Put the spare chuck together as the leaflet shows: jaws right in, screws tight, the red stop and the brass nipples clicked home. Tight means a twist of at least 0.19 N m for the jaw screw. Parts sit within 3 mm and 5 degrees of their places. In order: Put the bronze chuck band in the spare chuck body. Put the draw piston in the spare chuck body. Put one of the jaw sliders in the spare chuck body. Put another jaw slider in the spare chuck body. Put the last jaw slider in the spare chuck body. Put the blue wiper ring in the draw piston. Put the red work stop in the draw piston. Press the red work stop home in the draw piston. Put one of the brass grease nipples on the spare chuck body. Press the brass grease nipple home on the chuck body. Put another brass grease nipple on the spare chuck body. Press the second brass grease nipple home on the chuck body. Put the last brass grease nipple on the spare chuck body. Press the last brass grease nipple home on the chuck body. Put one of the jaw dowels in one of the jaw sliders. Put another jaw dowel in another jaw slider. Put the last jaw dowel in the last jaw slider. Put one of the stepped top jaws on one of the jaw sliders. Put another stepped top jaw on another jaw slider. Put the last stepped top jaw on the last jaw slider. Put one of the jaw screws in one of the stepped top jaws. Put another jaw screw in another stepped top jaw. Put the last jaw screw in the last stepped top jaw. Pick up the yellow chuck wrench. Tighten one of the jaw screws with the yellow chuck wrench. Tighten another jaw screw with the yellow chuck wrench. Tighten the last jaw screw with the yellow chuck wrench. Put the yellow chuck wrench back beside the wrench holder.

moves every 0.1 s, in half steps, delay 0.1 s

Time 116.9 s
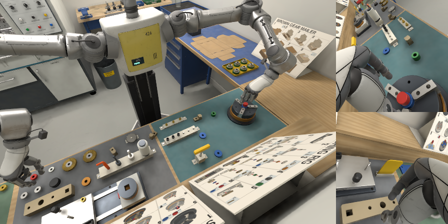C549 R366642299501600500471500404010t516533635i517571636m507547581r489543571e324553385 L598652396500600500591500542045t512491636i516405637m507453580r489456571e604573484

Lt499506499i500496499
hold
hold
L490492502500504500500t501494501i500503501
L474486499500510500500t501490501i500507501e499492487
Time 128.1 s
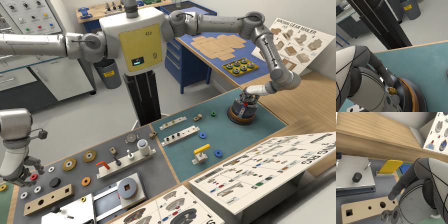C549 R366642299501600500471500404010t516533635i517571636m507547581r489543571e324552385 L604666405498600503589503454007t517465622i519432624m507452574r489455565e603584464

L499498503i499500500r500500503
Lm500500502r500500502
hold
L499496503
L499492503497500499500
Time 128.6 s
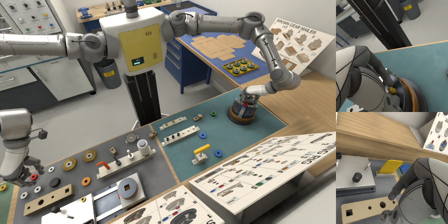C549 R366642299501600500471500404010t516533635i517571636m507547581r489543571e324552385 L604666405498600503589503454008t517467622i518432624m507453580r489456571e603584464

L498490501497500497500
L498488501497500497500
L498488501497500497500
L498492501497500497500
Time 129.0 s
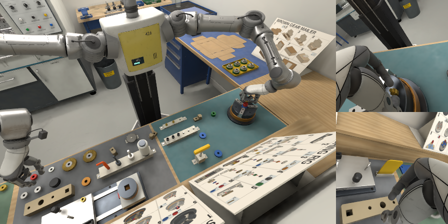C549 R366642299501600500471500404010t516533635i517571636m507547581r489543571e324552385 L604664405499600502589501454008t517467622i518432624m507453580r489456571e603582466

hold
hold
Lt500498500i500502500
Lt501495500i501505500
hold
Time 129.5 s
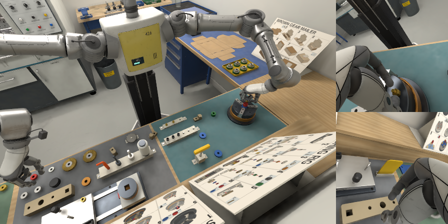C549 R366642299501600500471500404010t516533635i517571636m507547581r489543571e324552385 L604664405501600500589500454008t517467622i518432624m507453580r489456571e603582467

Lt501495500i501505500
Lt501495500i500505500
Lt501495500i500505500
Lt501495500i501505500
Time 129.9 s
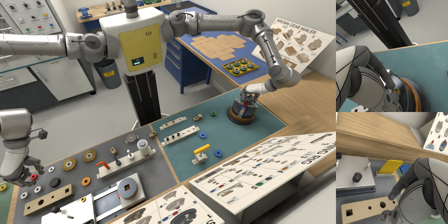C549 R366642299501600500471500404010t516533635i517571636m507547581r489543571e324552385 L604664405501600500589500454000t518460622i519438624m507453580r489456571e603582467

Lt500498499i501503498
Lt500496498i501506496m500500498r500500498
R501498502 Lt500493497i501509495m500500496r500500497
Lt500493497r500500497
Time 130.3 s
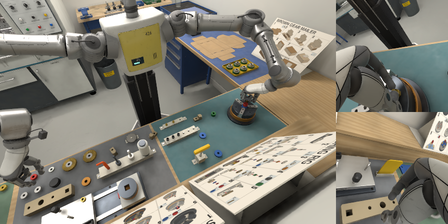C549 R365643299501600500471500404010t516533635i517571636m507547581r489543571e324552385 L604664405501600500589500454000t518459623i519439625m507453580r489456571e603582466

L501504502t501493497m500500497r500500497
L501514502t500494498i502509495m500500497r500500497
L501524504t500494498m500500497r500500497
L501534504t500495499m500500497r500499497
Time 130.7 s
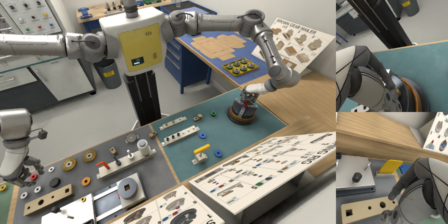C549 R365643299501600500471500404010t516533635i517571636m507547581r489543571e324552385 L604664405501600500589500454000t518457621i519439624m507453575r489456566e603582466

L503540503t500494499i501509496m500500497r500499497
L503542503
L503542503t500493500i501508498m500500497r500499498
hold
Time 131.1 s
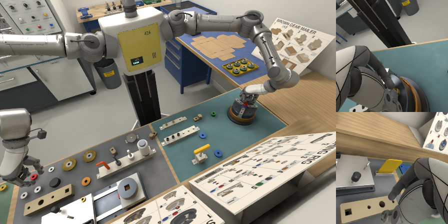C549 R365643299501600500471500404010t516533635i517571636m507547581r489543571e324553385 L604665405501600500589499454000t518458619i519438622m507453571r489455563e603583465

hold
Lt500493501m500499499r500499499
L502534506e499508492
L501526504
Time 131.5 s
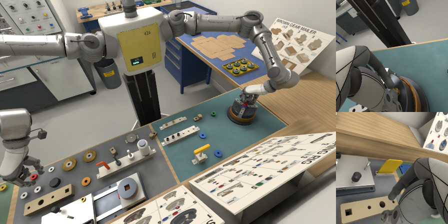C549 R365643299501600500471500404010t516533635i517571636m507547581r489543571e324553384 L604665405501600500589499454000t519458618i519438621m507453569r489454561e603584465

L501512504
L501498504
L501492504
L501488504
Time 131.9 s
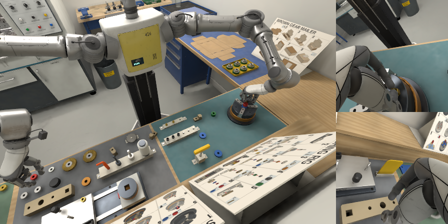C549 R365643299501600500471500404010t516533635i517571636m507547581r489543571e324553385 L604665405501600501589500454000t519458620i519438623m507452568r489454561e603582466

L500486504t500494498i502510496m500499499
L500486504t500495498i502510495
Lt500494498
L499498503t500493497i501507497
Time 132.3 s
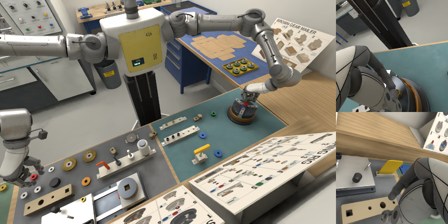C549 R366642299501600500471500404010t516533635i517571636m507547581r489543571e324553385 L604663405501600500589500454000t519457622i519441623m507451567r489454561e603581467

Lt500493497
Lt500493497
hold
L499498503
hold
L499500503t501492497
L499504503
L499512503
L499520503
L501534502
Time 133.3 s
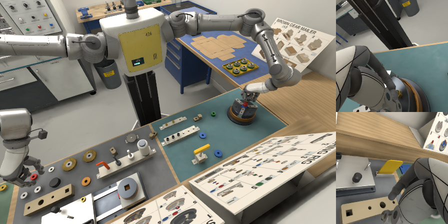C549 R365642299501600500471500404010t516533635i517571636m507547581r489543571e324553385 L604662405501600500589499454000t518457622i519442623m507451567r489454561e603581467

L501544502
L501550504t501491498
L503546503t501493499i501505499m500500501
L501544502
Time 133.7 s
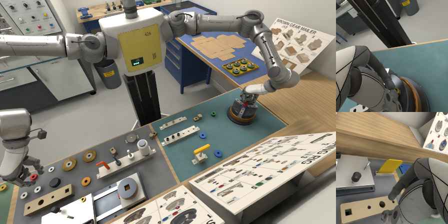C549 R365643299501600500471500404010t516533635i517571636m507547581r489543571e324553385 L604665405501600500589499454000t518458620i520442620m507451567r489454561e603583466

L500544500t501492500i501506500
hold
L501542502
L504542505
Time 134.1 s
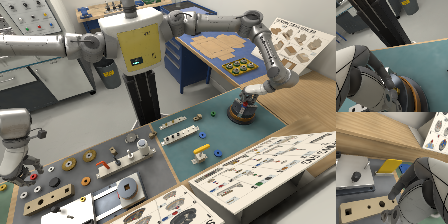C549 R365643299501600500471500404010t516533635i517571636m507547581r489543571e324553385 L604665405502600500589499454000t519458619i520441619m507451568r489454561e603583465

L506542510
hold
hold
L505542507
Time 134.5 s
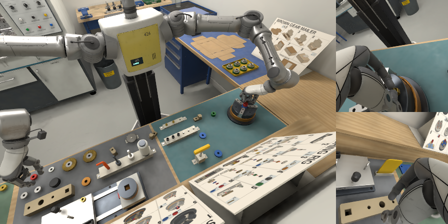C549 R365643299501600500471500404010t516533635i517571636m507547581r489543571e324553385 L604665405502600500589499454000t519458618i520441619m507451568r489454561e603583465

L502540506
L502534506
L502526506e499502496
Re501496497 L502512506
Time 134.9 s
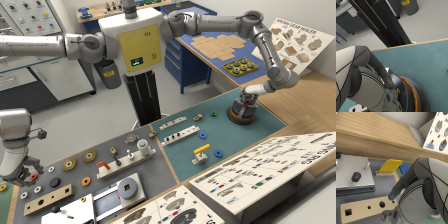C549 R365643299501600500471500404010t516533635i517571636m507547581r489543571e324553385 L604665405502600500589499454000t519458619i520441619m507451568r489454561e603583465

L502498506
L502492506
L502488506
L500490504t501493498i501508497
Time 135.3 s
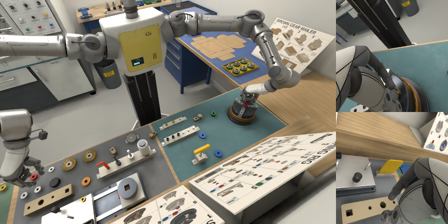C549 R366643299501600500471500404010t516533635i517571636m507547581r489543571e324553385 L604664405501600501589500454000t518457621i520441623m507451568r489454561e603582466

L500490504
hold
Lt501492496
hold
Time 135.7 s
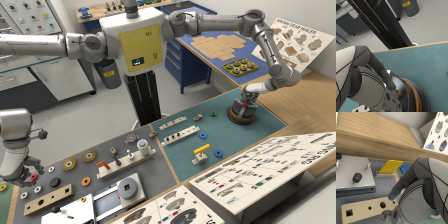C549 R366642299501600500471500404010t516533635i517571636m507547581r489543571e324552385 L604663405500600501589500454000t518457623i520442623m507451568r489454561e603581467

hold
L501498502t500496498i500504498
L501502502t500499500i500501500
L499504503t500501500i500499500
hold
L501502502t500502500i500498500
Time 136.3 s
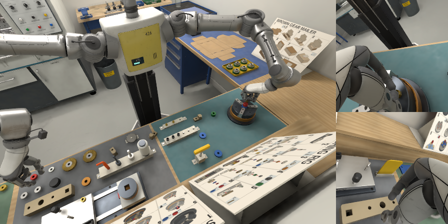C549 R365642299501600500471500404010t516533635i517571636m507547581r489543571e324552385 L604663405501600500589500454000t518458623i519441623m507451568r489454561e603582467

L501500502t500502500i500498500
L501494502t499506500i499494500m500500501r500500501e499494492
L499488503t499508500i499491500m500501505r500502505
L499482503t499506500i499494500m500502508r500501506
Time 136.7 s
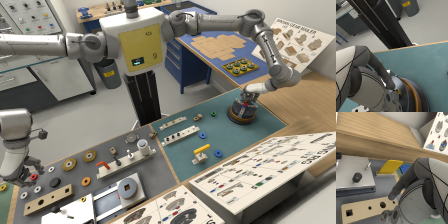C549 R366642299501600500471500404010t516533635i517571636m507547581r489543571e324552385 L604663405500600501589500454000t518461622i519438623m507451568r489454561e603581467

L497478503t500501500i500499501m500502508r500501506
L487472501500504500500t500502500i500498501m499500506r500501505
L471468496500510500500i500498500r500502504
L443470492500518500500m500500502
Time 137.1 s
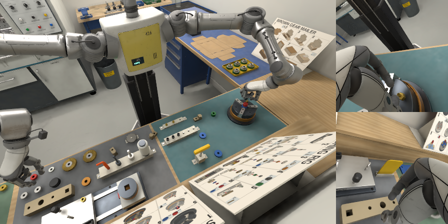C549 R366642299501600500471500404010t516533635i517571636m507547581r489543571e324552385 L603659405501600500588500453007t517466622i518432624m507453578r489456568e603579468

L418476488501522502500t500501500
L401488487501524502500m500500501r500500501e494494474
L396496484501526502500e492496462
L393500483500526500500e491502459
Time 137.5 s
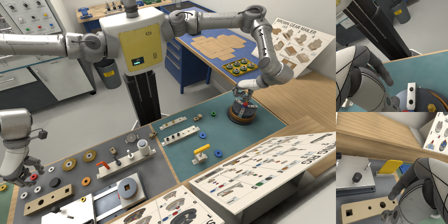C549 R366642299501600500471500404010t516533635i517571636m507547581r489543571e324552385 L588654402501600500581500441010t517468622i518430624m507453580r489457571e603576465

L394502485501526502500e489508453
L396508486501526502500e486516447
L396510484499526503500e483518438
L396510484499524503500e479516433
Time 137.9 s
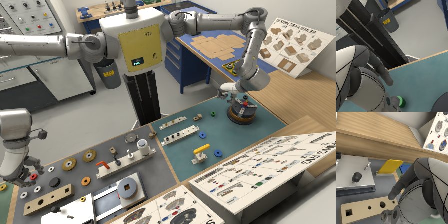C549 R365643299501600500471500404010t516533635i517571636m507547581r489543571e324553385 L569655399501600501570500428010t517468622i518430624m507453580r489457571e601577456

L396514486501524502500e474522431
L396514486501526502500e471522423
L396516486501526502500
L396516486498526501500
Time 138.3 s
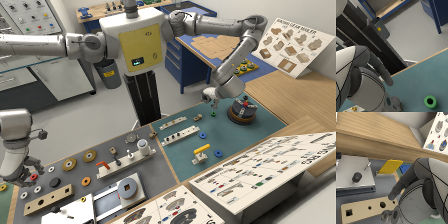C549 R365643299501600500471500404010t516533635i517571636m507547581r489543571e324553385 L545658395501600501554500416010t517468622i518430624m507453580r489457571e595581442

L398520485498526501500
L398520485499526503500e443528419
L398522485499526503500e434524416
L398526485498526501500
